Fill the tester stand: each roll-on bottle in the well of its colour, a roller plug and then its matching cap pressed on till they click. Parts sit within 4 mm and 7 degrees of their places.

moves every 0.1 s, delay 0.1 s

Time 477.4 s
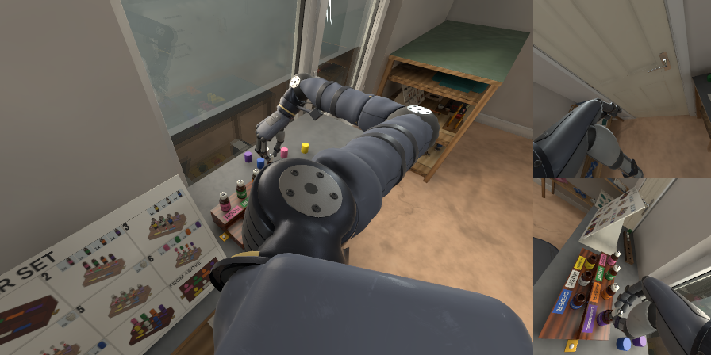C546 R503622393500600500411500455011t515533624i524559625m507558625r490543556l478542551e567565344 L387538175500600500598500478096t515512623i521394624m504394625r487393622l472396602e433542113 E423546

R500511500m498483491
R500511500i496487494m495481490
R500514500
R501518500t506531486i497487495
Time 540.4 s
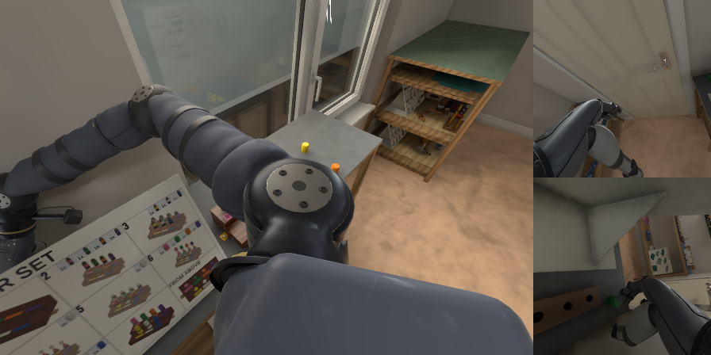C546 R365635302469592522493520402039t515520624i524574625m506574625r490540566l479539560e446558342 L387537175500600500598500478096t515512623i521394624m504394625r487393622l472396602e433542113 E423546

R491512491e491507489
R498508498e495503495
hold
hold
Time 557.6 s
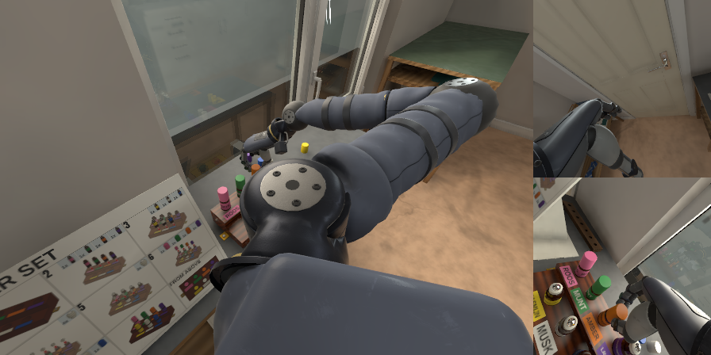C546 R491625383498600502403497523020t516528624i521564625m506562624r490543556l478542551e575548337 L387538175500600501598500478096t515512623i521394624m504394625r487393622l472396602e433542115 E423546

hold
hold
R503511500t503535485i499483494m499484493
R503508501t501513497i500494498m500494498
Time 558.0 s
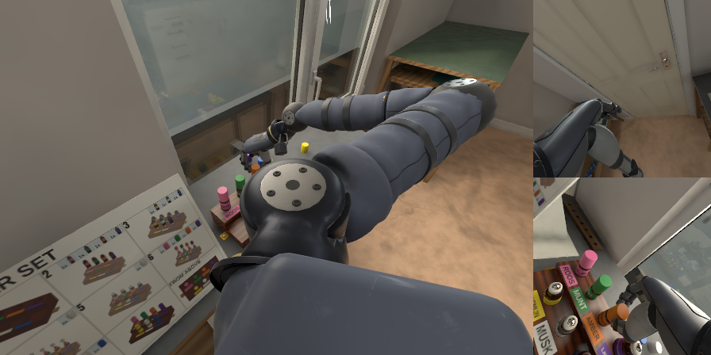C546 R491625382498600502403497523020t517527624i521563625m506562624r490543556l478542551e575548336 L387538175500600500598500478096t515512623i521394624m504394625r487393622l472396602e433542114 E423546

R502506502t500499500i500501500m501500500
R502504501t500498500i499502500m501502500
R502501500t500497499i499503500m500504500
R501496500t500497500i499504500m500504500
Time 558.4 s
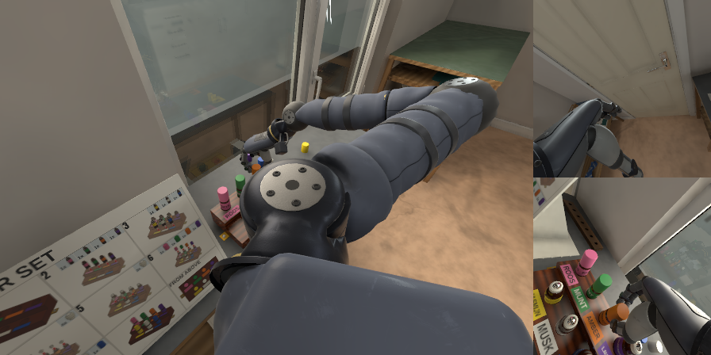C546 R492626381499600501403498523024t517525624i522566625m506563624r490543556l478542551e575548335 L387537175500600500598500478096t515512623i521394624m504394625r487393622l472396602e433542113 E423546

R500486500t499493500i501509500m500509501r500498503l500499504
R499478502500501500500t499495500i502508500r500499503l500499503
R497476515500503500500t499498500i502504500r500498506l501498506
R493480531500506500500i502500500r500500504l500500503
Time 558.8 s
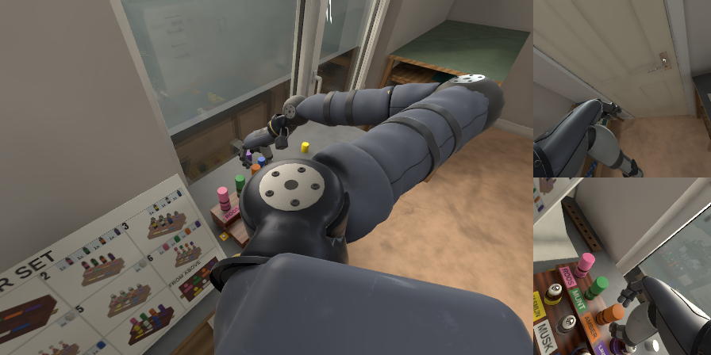C546 R492619382499600501403499524040t516519624i522575625m506572625r490542559l478540554e575545334 L387537175500600500598500478096t515512623i521394624m504394625r487393622l472396602e433542113 E423546

R490489543499508500500m500501500r500500504l500500503
R489497549499508499500r500500502l500500502
R489504550500508499500r500500502
R489509549501509500500
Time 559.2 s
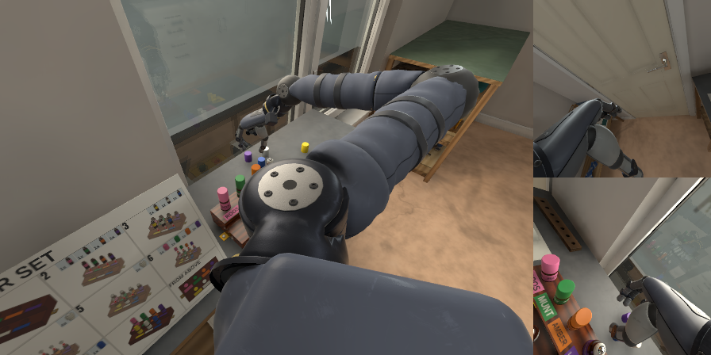C546 R487615401500600500406500535039t516519624i524574625m506573625r490541564l478540558e566546345 L387537175500600500598500478096t515512623i521394624m504394625r487393622l472396602e433542113 E423546

R490517546501509500500r500499501l501500501
R491525543501509500500r500499501
R492533536501509500500r500499501
R494538528501508500500l500499501
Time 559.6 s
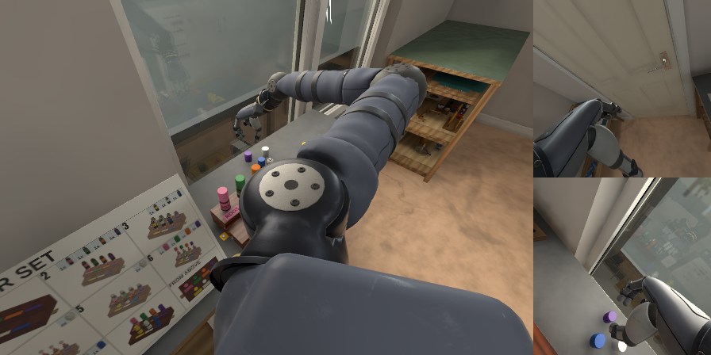C546 R483624420499600500412500547039t516519624i524574625m506573625r490541565l479540559e554551356 L387537175500600500598500478096t515512623i521394624m504394625r487393622l472396602e433542113 E423546

R497536517501507500500r500500501
R499530508501506500500
R500520502
R500511500
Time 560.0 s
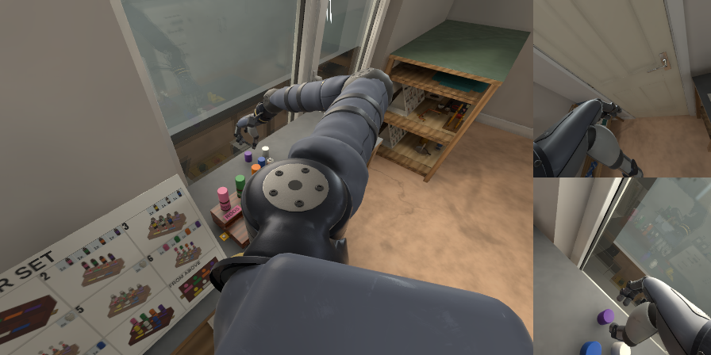C546 R482638427500600500417500555039t516519624i524574625m506573625r490540566l479539560e547554360 L387537175500600500598500478096t515512623i521394624m504394625r487393622l472396602e433542113 E423546

hold
hold
hold
R500509499t499504500i500497500m500497500
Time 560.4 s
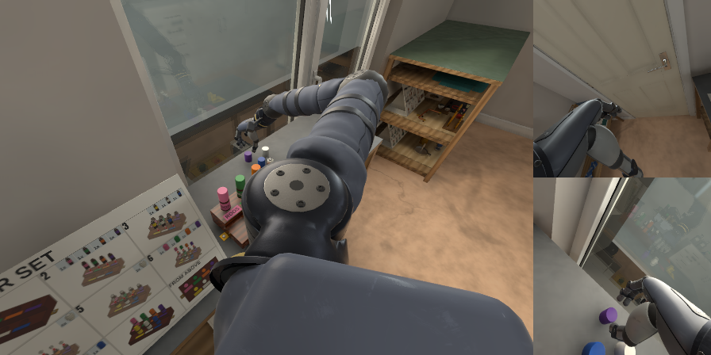C546 R482639427500600500417499555039t516519624i524574625m506573625r490540566l479539560e547555360 L387537175500600500598500478096t515512623i521394624m504394625r487393622l472396602e433542113 E423546

R500517499i500496500m500496500
R499519500t500504500m500496500
R499516500t500504500i500496500m500496500
R500511500m500496500
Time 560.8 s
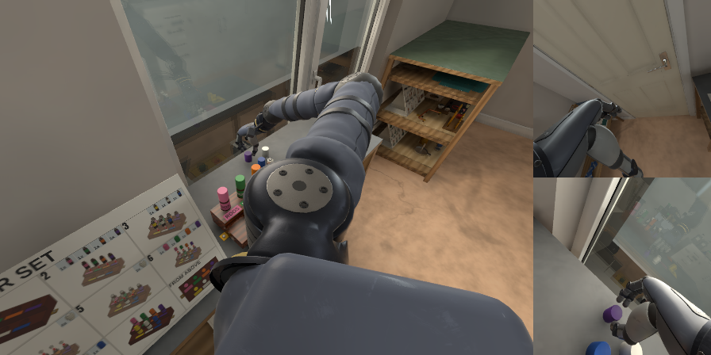C546 R481645427499600500417499555032t515523624i524570625m506570625r490540566l479539560e545557361 L387537175500600500598500478096t515512623i521394624m504394625r487393622l472396602e433542113 E423546

R500506499t500503500i500496500m500496500
Rt500503500i500497500m500496500
R500501500t500504500i500496500m500496500
Rt500501500i500501500m500501500
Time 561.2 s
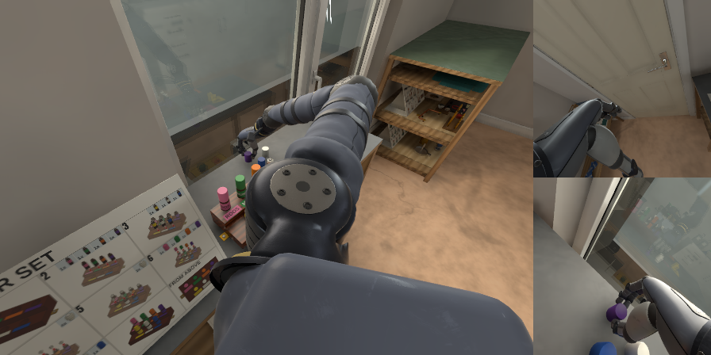C546 R481648426500600500417499555025t515526624i524566625m506565625r490540566l479539560e544558362 L387537175500600500598500478096t515512623i521394624m504394625r487393622l472396602e433542113 E423546

Rt501510497i499497499m500496498r500500499l500501499
Rt502521493i498492497m500492496r500500497l501500497
Rt503527490i498487496m500487495l501500497
R500498500t502525491i498487496r500500497l501500497
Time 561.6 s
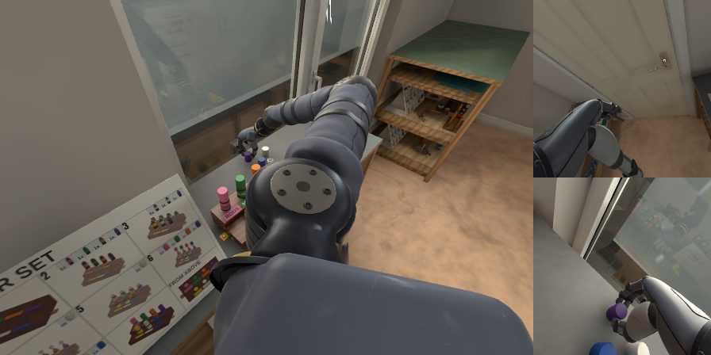C546 R481648427500600500417499555021t516529623i523566625m506565625r490540564l479539558e544558362 L387537175500600500598500478096t515512623i521394624m504394625r487393622l472396602e433542113 E423546

R500489499500499500500i498486496r500500497l501500497
R501478499499498500500m499487495r500500497
R502465497500494500500r500500497l500500498
R505457493500490500500
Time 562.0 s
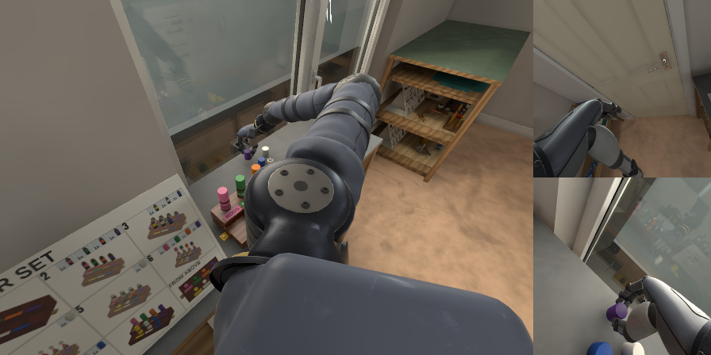C546 R482642426500600500415500553021t515529624i523566625m506564625r491540561l480539555e547555360 L387537175500600500598500478096t515512623i521394624m504394625r487393622l472396602e433542113 E423546

R508454487500488500500r500501497l500501498
R511456482500488500500
R515460477500488500500
R518465472499487500500r499501498l500501499
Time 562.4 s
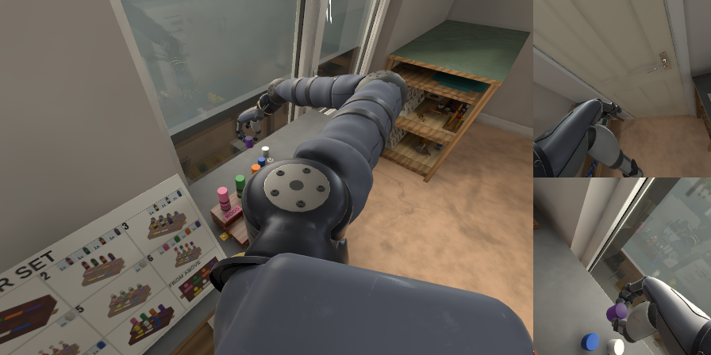C546 R485623420500600501407499538021t515529624i523566625m506564625r491541558l479540553e558552353 L387537175500600500598500478096t515512623i521394624m504394625r487393622l472396602e433542113 E423546

R521471468499487500500
R523478464499488500500
R525488462499488500500r500502499l500501499
R525496462499488500500
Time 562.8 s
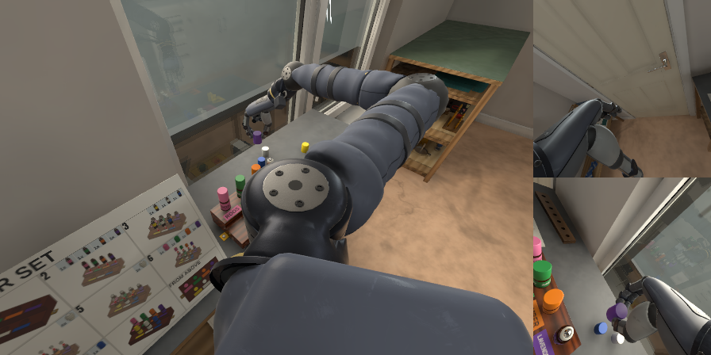C546 R495611406500600501402500520021t515529624i523566625m506564625r490542556l479541552e570551342 L387537175500600500598500478096t515512623i521394624m504394625r487393622l472396602e433542113 E423546

R520503468499490500500
R514508476499493500500
R507510487499496500500
R502508496
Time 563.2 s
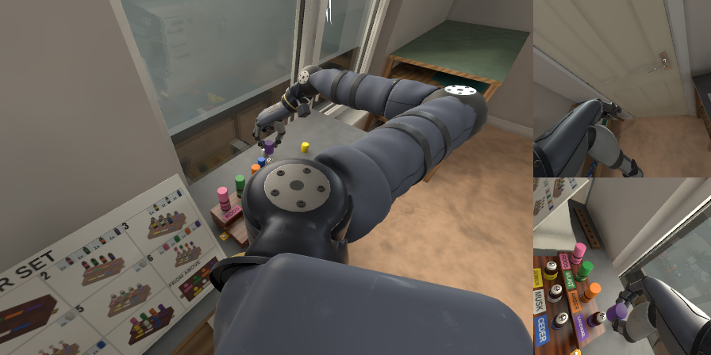C546 R503613394500600500400500507021t515529624i523566625m506564625r490543556l478542551e576552334 L387537175500600500598500478096t515512623i521394624m504394625r487393622l472396602e433542113 E423546

R500505500
hold
hold
hold
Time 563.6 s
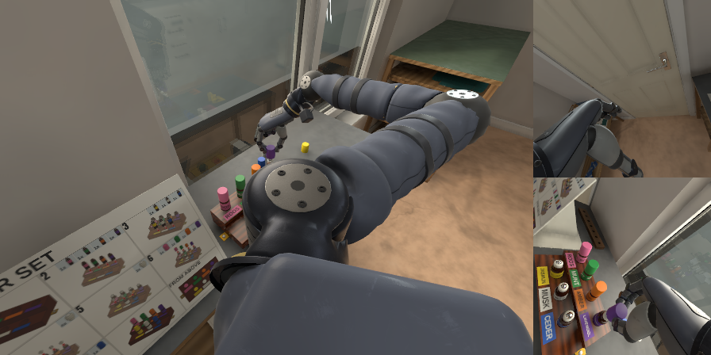C546 R503614393500600500400500507021t515529624i523566625m506564625r490543556l478542551e576552335 L387537175500600500598500478096t515512623i521394624m504394625r487393622l472396602e433542113 E423546

R500507500500500501500t503536483i498481493m500482491
R500515499t504540480i497479492m500480490
R500518499500500501500t504542479i497477491m499478489
R500518500m498477489
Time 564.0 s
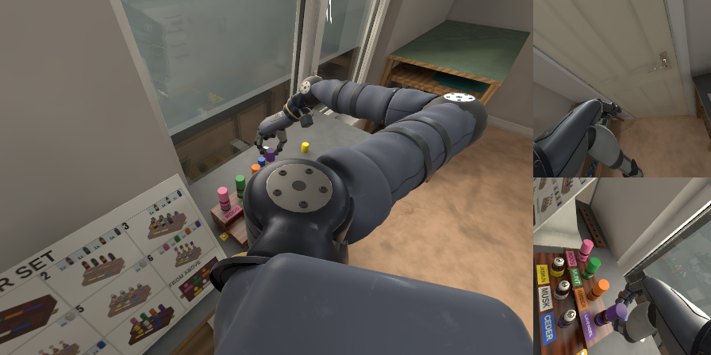C546 R503619393499600500400499507020t514530624i524565625m507564625r490543556l478542551e576555335 L387537175500600500598500478096t515512623i521394624m504394625r487393622l472396602e433542113 E423546

R500517500
R500517500
R500516500
R501517500t508541479i494477491m506483491
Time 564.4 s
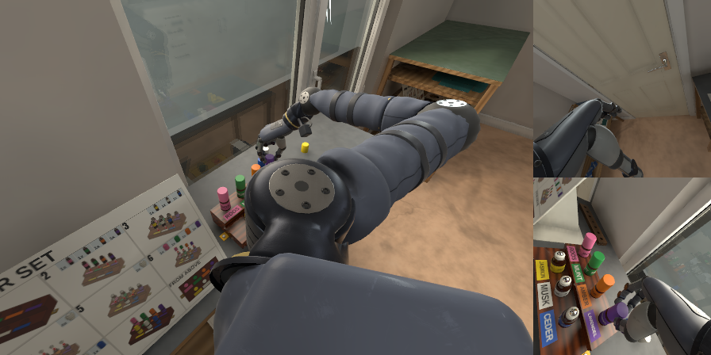C546 R503624394498600500400498507015t512531623i526564625m500559623r490543556l478542551e575557336 L387538175500600500598500478096t515512623i521394624m504394625r487393622l472396602e433542114 E423546

R501517501t508541478i494479492
R500517501499499499500
hold
Rt510533481i496475490m497490496
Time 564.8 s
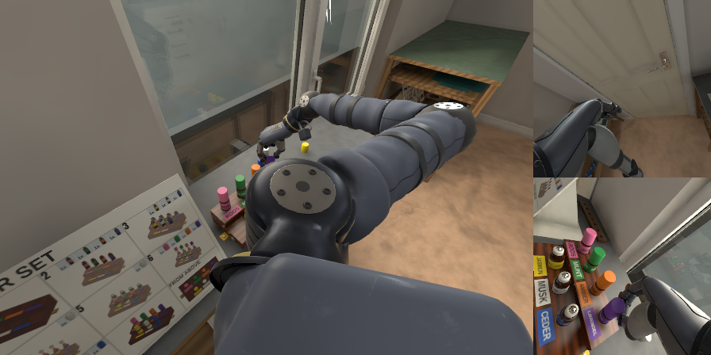C546 R502627394498600501400497507000t511543619i523562624m508552620r490543556l478542551e575558335 L387537175500600500598500478096t515512623i521394624m504394625r487393622l472396602e433542113 E423546

Rt509529483i498480492
R504501493t507517491i500489496m497494498r500499502l500499501
R504500494t505494502i501504501m500508502r500499503l501498505
R504500493t503476505i501515502m501518504r500498508l500499505
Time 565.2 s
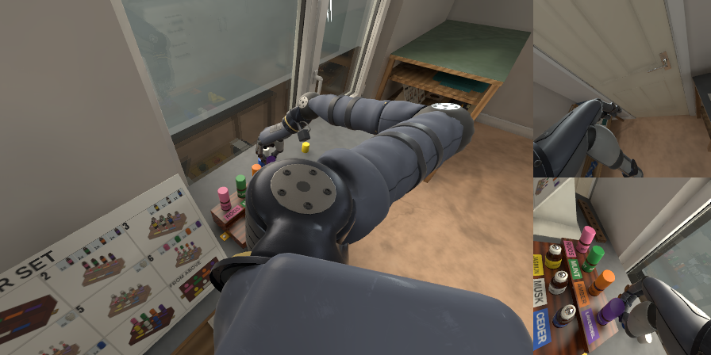C546 R502628394498600501400498507000t512546619i523558623m506554621r490543557l478541551e575559335 L387537175500600500598500478096t515512623i521394624m504394625r487393622l472396602e433542113 E423546

R504499493t503472506i502516502m500518504r500499505l501499507
R502498494t505471505i502514501
R500496498t504484501i500505500r500500502l501499503
R500488501t501498500i499500500
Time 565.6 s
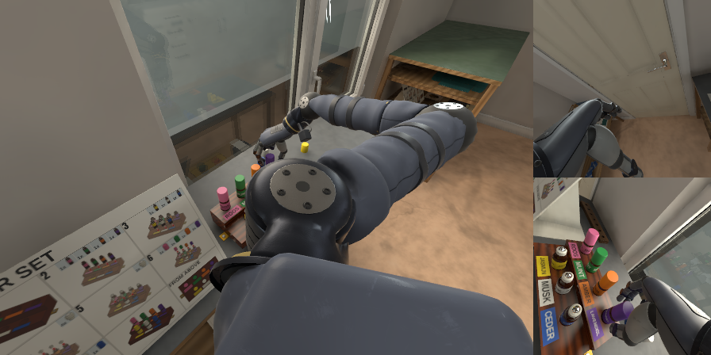C546 R503627393498600500400498506044t516515625i524576625m506573626r490541563l479539559e575558336 L387537175500600500598500478096t515512623i521394624m504394625r487393622l472396602e433542114 E423546

R502478503500501500500t499504500i500498500r500500502
R509473512500506500500t499505500
R518475523500511500500t499503500r500499501
R527484533499515500500r500499501
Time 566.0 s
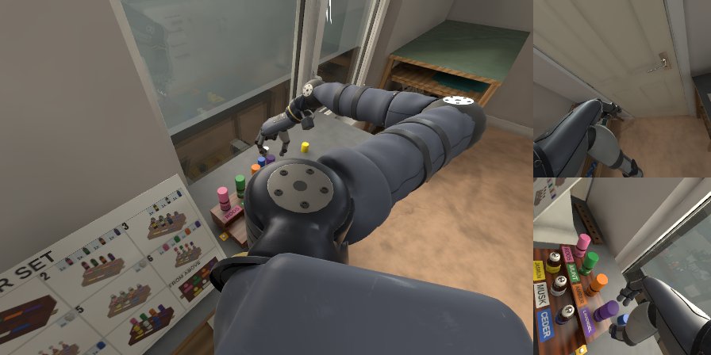C546 R507617398499600501401498515040t515519625i524574625m506573626r490541565l479539560e576554334 L387537175500600500598500478096t515512623i521394624m504394625r487393622l472396602e433542113 E423546

R531495540499517500500
R533500544500518499500
R533501544500519499500
R533503542500519499500
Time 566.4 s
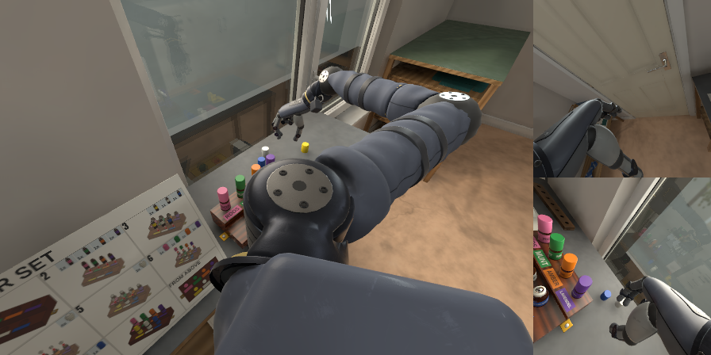C546 R521616416499600500408499540039t515519625i524574625m506573626r490540566l479539560e574554337 L387537175500600500598500478096t515512623i521394624m504394625r487393622l472396602e433542113 E423546

R532507541501519499500
R530515540501518499500
R528524538501518500500
R524533533500518500500
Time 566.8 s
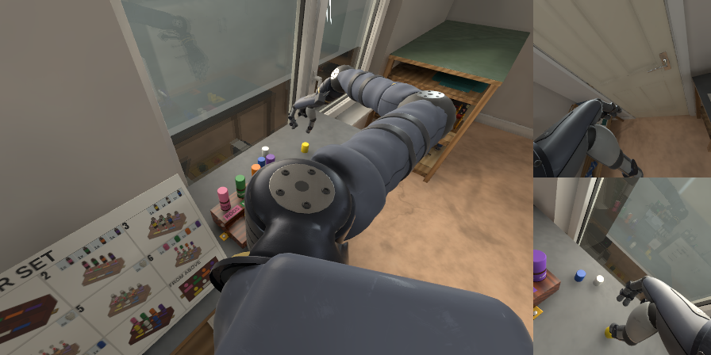C546 R534622433499600500423499564039t515519625i524574625m506573626r490540566l479539560e568558344 L387537175500600500598500478096t515512623i521394624m504394625r487393622l472396602e433542113 E423546

R519538526500518499500
R512536516501515499500
R506530508501511499500
R502520502501506499500
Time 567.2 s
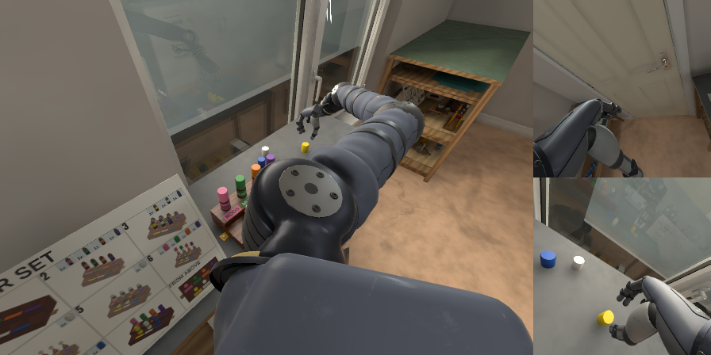C546 R540636441499600500439500579039t515519625i524574625m506573626r490540566l479539560e562566348 L387537175500600500598500478096t515512623i521394624m504394625r487393622l472396602e433542113 E423546

R500512500
R500506500500501500500
R500502500
hold
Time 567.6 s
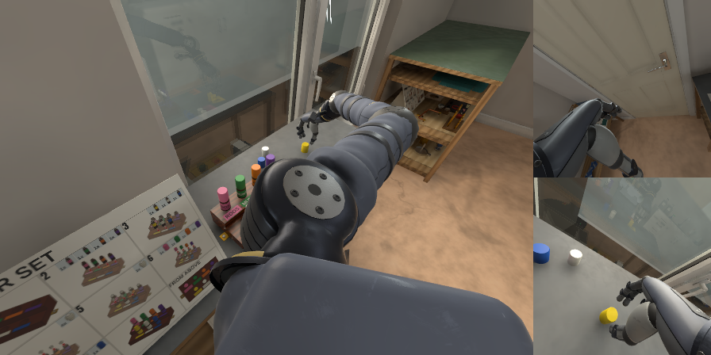C546 R540640441500600500441500581039t515519625i524574625m506573626r490540566l479539560e562567349 L387537175500600500598500478096t515512623i521394624m504394625r487393622l472396602e433542113 E423546

hold
R499508499t500505500i500495500m500495500
R499516499t500506500m500494500
R499518500i500495500m500494500
R499515500t500505500i500495500m500494500
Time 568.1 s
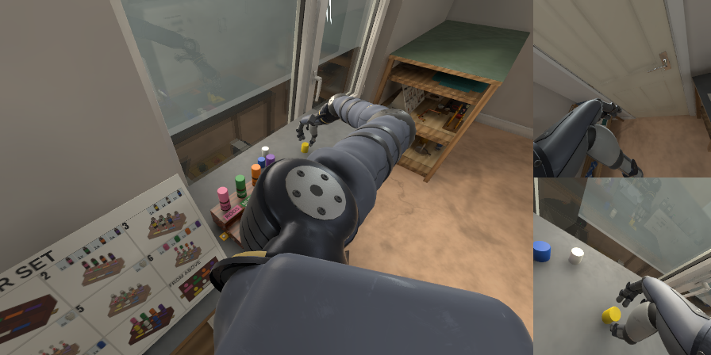C546 R540644441499600500441500581030t515524625i524569625m506568626r490540566l479539560e560571349 L387537175500600500598500478096t515512623i521394624m504394625r487393622l472396602e433542113 E423546

R499511500t500505500i500495500m500494500
R500506500t500502500i500494500m500497500
R500503500t500502499i500499500m500498499
Rt501513496i499495498m500494497r500500499l500500499
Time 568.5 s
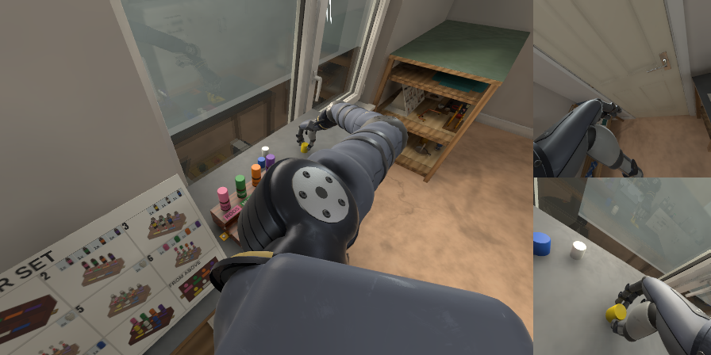C546 R539648441499600500441500580024t515525625i524565626m506564626r490540566l479539560e559573350 L387537175500600500598500478096t515512623i521394624m504394625r487393622l472396602e433542113 E423546

Rt502524493i498491497m500490496r500500497l500500497
Rt503530489i498487495m499487494
Rr500500497l501500497
Ri498486495m499486494r500500497l501501497
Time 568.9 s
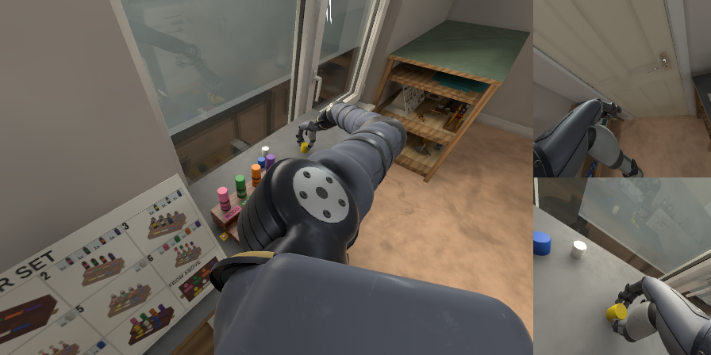C546 R539648441500600500441500580020t515528624i524564625m506563625r490540563l479539557e559573349 L387537175500600500598500478096t515512623i521394624m504394625r487393622l472396602e433542113 E423546

R500498500
R500488500500499500500t503527490r500500497l500500498
R499475499500496500500l500500498
R495462494500492500500r500501497l500500498e511475496
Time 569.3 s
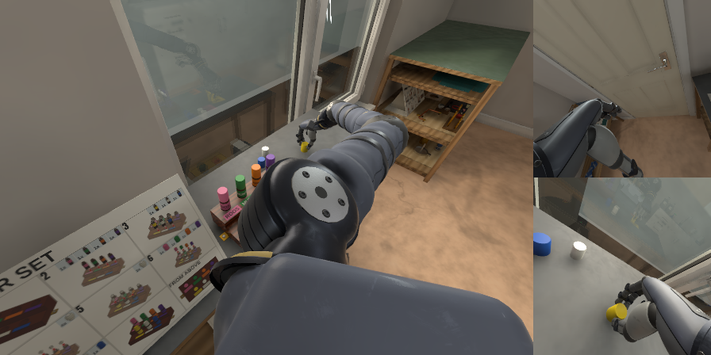C546 R539645441500600500440500580020t515529624i525564625m505563625r491540559l479540554e561570349 L387537175500600500598500478096t515512623i521394624m504394625r487393622l472396602e433542113 E423546

R491453489500488500500
R484452483500485500500
R477456477500484500500r499501499l500501499
R472463471500485500500
